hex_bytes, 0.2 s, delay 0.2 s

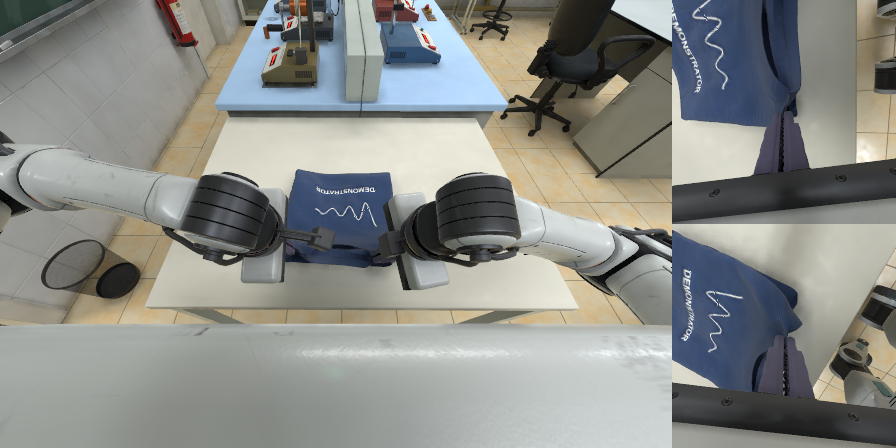R 88 417 186, -15 95 27, 18 29 -94, 3. L -98 415 202, 0 94 33, -1 33 -94, 2. Base. Head 0 58. Camera 1319, 0 85 53, 100 0 0

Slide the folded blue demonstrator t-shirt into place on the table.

80F85E88B828818805FC87FF85C88E830800801FC4800800800800800
